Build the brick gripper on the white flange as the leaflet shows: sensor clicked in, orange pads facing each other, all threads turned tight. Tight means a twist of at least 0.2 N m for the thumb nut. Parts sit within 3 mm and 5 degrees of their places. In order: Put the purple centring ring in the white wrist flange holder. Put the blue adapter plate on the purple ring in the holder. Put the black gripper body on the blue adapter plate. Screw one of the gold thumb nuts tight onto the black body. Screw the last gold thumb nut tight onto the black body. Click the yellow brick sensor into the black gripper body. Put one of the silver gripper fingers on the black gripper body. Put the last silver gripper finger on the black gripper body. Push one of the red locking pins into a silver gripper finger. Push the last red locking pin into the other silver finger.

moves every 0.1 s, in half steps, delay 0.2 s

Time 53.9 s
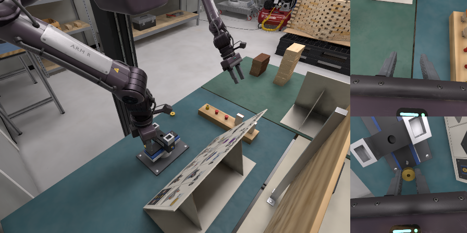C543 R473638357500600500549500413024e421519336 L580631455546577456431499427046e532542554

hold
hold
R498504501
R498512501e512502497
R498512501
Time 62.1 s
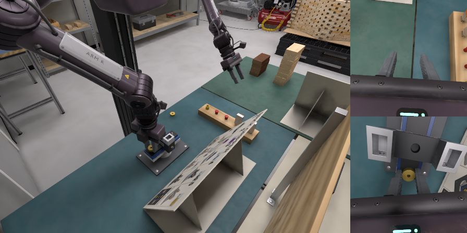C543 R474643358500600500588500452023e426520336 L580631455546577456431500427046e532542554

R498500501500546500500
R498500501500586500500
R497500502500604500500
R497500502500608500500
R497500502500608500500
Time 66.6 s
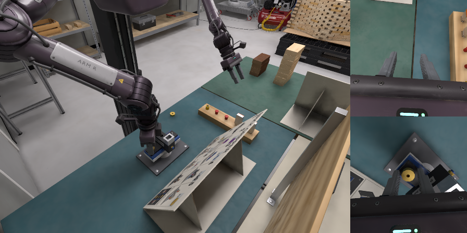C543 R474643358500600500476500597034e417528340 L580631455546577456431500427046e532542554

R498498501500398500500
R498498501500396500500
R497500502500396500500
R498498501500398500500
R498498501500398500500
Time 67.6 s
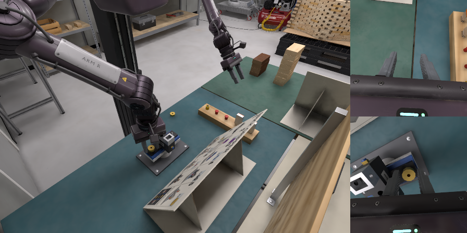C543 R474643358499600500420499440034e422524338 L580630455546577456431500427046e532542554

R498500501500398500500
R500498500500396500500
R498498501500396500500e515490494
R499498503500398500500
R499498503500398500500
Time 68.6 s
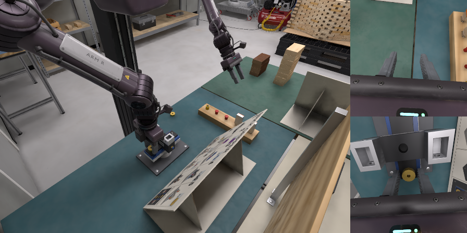C543 R474643358500600499572500431034e425521336 L580631455546577456431500427046e532542554

hold
hold
hold
hold
hold
R498498501500508500500
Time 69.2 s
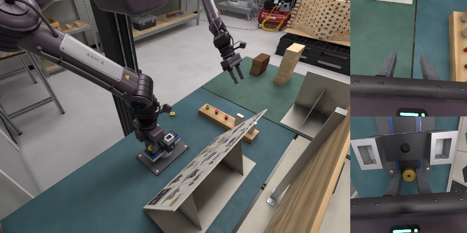C543 R474644358500600499572500431023e425521336 L580631455546577456431500427046e532542554

R498498501500546500500
R498498501500584500500
R497498502500602500500
R497498502500604500500
R498498504500604500500
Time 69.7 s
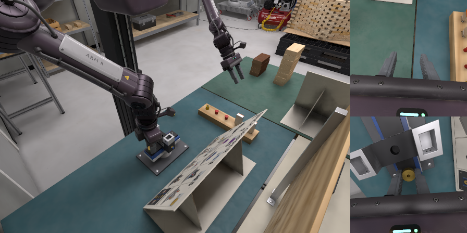C543 R474644358499600500545500411023e424522336 L580631455546577456431500427046e532542554

R498498504500606500500e497504502
R498498504500606500500
R498498504500606500500
R498498504500606500500
R498498504498604501500
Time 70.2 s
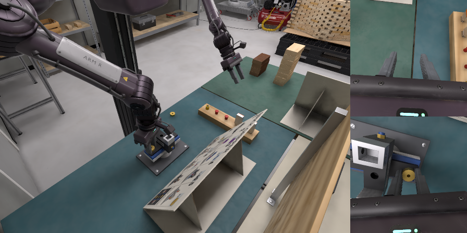C543 R474644358499600500441500420023e422524338 L580631454546577456431500427046e532542554

R498500504498604501500
R498500504500606500500e499506503
R498500504500606500500
R498500504498606501500
R498500504498604501500
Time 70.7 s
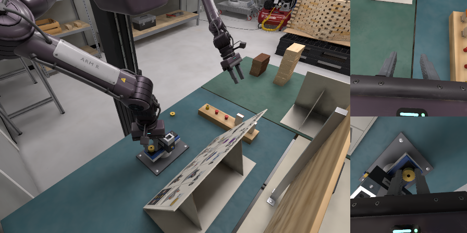C543 R474644358500600500400500497023e420525338 L579631455546577456431500427046e532542554

R498500504500604500500
R498500504500606500500
R499500503500606500500
R499500503500606500500e501504502
R499500503500606500500
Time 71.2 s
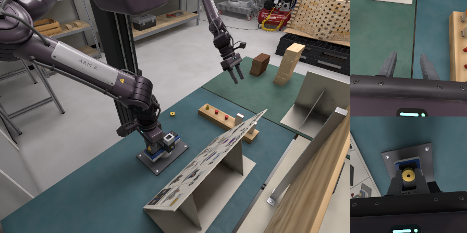C543 R474644358500600500453500588023e417528340 L580631455546577456431500427046e532542554

R499500503500604500500
R499500503498604501500
R499500503498606501500
R499500503500606500500
R499500503500604500500
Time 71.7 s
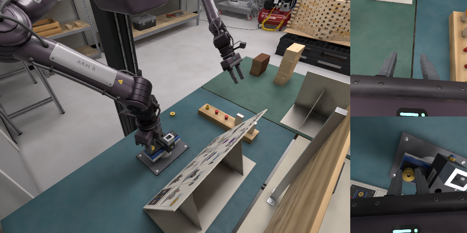C543 R474644358500600500540500592023e416529341 L579631455546577456431500427046e532542554

R498500501498598501511e499508503
R498500501498562501500
hold
R498500501500502500500
hold
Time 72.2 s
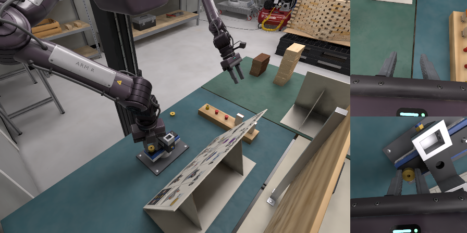C543 R474644358500600500596500529023e415530342 L579631455546577456431500427046e532542554

hold
R499498503
hold
hold
hold
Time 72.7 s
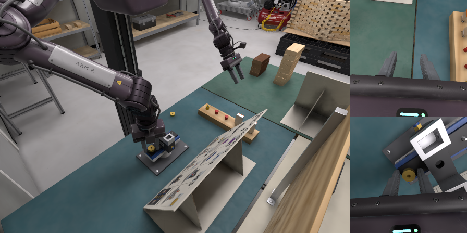C543 R474644358500600500596500528034e415530342 L580631455546577456431500427046e532542554

R498498501500456500500
R498498501500414500500
R498500501500400500500
R498500501500398500500
R500498500500396500500
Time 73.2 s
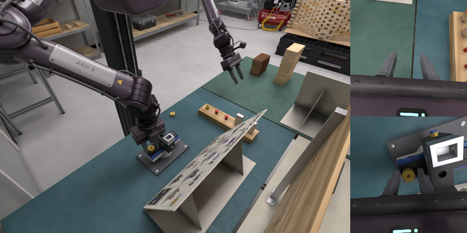C543 R474644358500600500576500565034e415530342 L580631455546577456431500427046e532542554

R498498501500396500500e512490493
R498498501500398500500
R498500501500398500500
R498500501500398500500
R498498501500398500500
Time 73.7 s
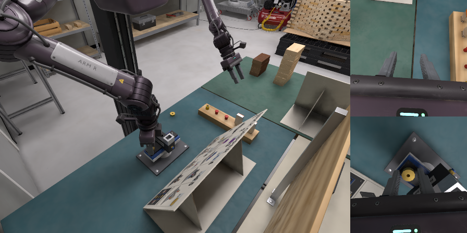C543 R474644358500600500479500598034e417528340 L580631455546577456431500427046e532542554

R498498501500398500500
R498500501500398500500
R498498501502396499500e512492493
R498498501500396500500
R500498500500398500500
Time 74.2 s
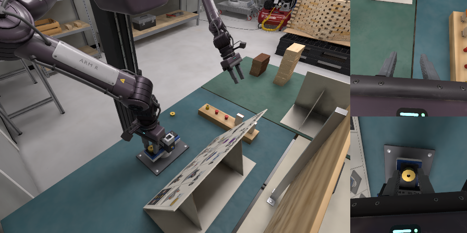C543 R474644358500600501407499536034e419526339 L579631455546577456431500427046e532542554

R499500503500398500500
R498500501500398500500
R498498501500398500500
R498498501500398500500
R498498501502398499500e513490495
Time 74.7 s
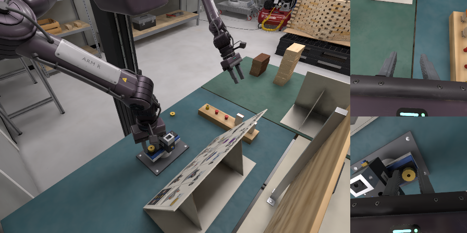C543 R474644358499600500413499451034e421525338 L580631455546577456431500427046e532542554

R498500501502398499500
R500500500500398500500
R498500504500398500500
R498498501500396500500
R498498501500396500500
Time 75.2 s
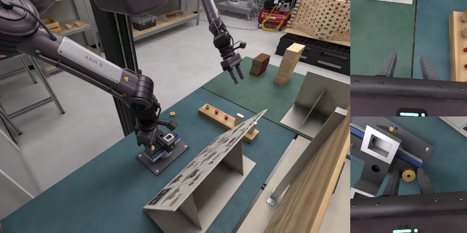C543 R474644358499600500492500400034e423523337 L580631455546577456431500427046e532542554

R498498501500398500500
R498500501500398500500e513490495
R498500501502406499500
R498498501502442499500
R498498501500480500500
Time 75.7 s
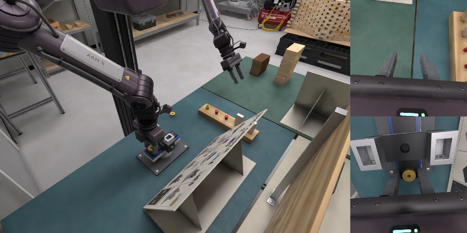C543 R474644358500600500578500437034e426521336 L580630455546577456431500427046e532542554

hold
R498500501500500500466
hold
hold
R498498501
hold
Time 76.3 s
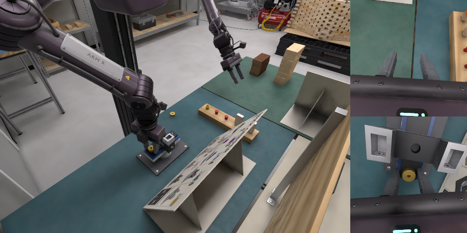C543 R474644358500600500588500452030e426520336 L580631455546577456431500427046e532542554

hold
R498498501500508500500
R498498501500544500500
R498498501500582500500
R497498502500598500500
